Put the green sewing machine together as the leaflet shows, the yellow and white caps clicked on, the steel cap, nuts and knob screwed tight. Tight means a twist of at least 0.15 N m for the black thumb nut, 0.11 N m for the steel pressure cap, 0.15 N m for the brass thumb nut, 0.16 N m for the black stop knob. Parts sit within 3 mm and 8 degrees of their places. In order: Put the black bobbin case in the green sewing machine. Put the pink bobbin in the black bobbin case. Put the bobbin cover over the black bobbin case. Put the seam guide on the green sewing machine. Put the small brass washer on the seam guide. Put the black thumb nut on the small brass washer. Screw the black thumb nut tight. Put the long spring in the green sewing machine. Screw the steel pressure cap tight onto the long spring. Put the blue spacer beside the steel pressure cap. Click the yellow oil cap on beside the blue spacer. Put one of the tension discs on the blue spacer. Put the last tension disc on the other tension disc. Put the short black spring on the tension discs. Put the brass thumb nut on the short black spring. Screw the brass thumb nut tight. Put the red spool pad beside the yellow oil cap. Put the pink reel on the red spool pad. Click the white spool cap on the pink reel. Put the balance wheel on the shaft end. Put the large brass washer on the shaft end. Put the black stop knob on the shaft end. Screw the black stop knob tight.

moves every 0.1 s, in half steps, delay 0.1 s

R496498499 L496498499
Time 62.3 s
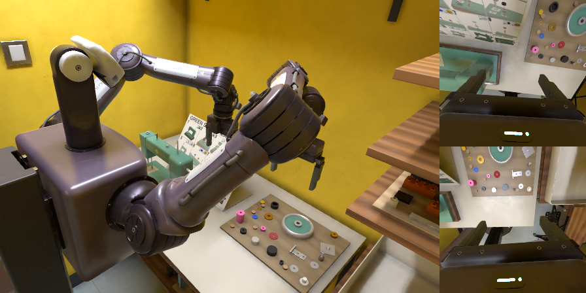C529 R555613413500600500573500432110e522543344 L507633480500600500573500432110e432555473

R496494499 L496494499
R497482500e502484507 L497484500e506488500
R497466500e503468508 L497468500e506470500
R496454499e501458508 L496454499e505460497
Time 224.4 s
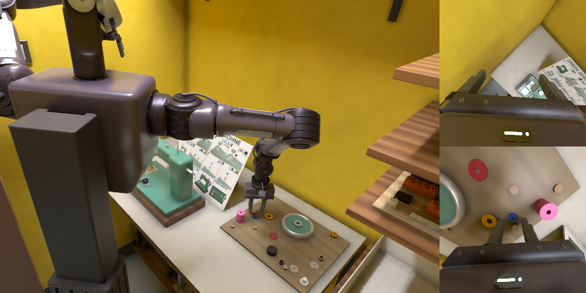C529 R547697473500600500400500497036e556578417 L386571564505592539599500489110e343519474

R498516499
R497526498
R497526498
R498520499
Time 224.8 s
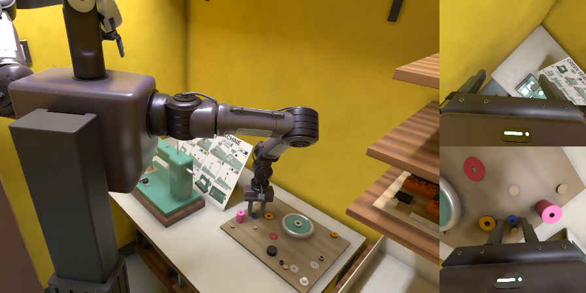C529 R547701473500600499400500497036e556578420 L386571564505592539599500489110e343519474

R498510496503500499500
hold
hold
hold
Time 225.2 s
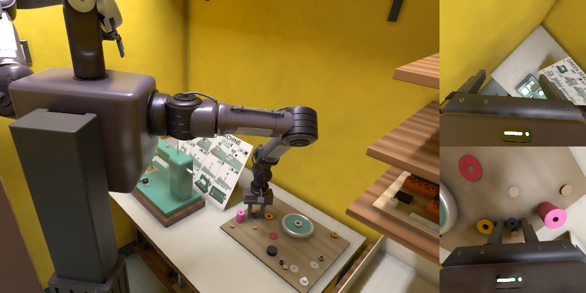C529 R546704472500600501400500497036e556579422 L386571564505592539599500489110e343519474

R500498500500500500464
hold
R498498499
hold
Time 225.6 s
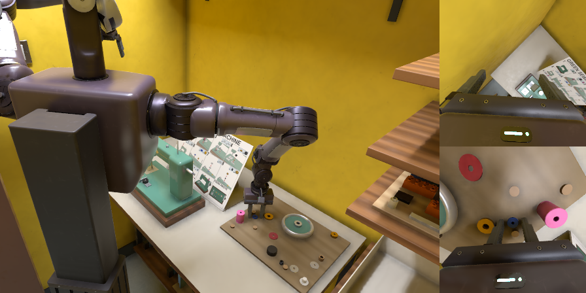C529 R547704473500600501400500497031e556579422 L386571564505592539599500489110e343519474

hold
hold
R497492498
R498480499
R498460499500498500500
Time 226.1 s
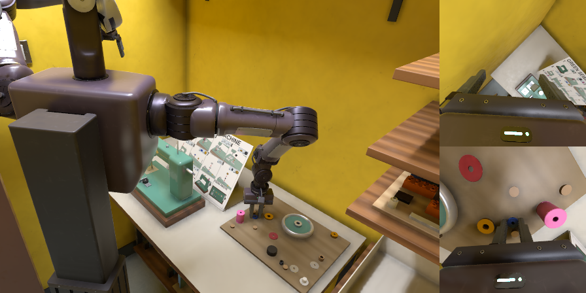C529 R546703472500600500400500497022e556578420 L386571564505592539599500489110e343519474

R493434496500494500500
R489424491500488500500
R481438485498476499500e498496466
R476454485498468499500e500494481
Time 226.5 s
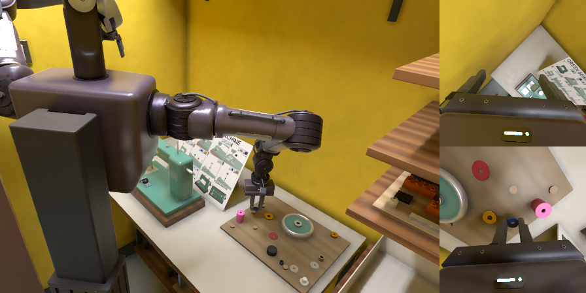C529 R545689472500600501401500490022e555578409 L386571564505592539599500489110e343519474

R471466489500464500500
R469472497500464500500
R465472506500464500500
R462474511500464500500
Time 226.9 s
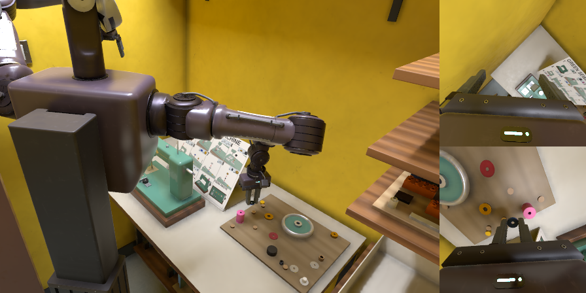C529 R540683470500600501406500466022e555577406 L386571564505592538599500489110e343519474

R458474518500464500500
R455472526500464500500
R452472531499464502500
R450474537500464500500
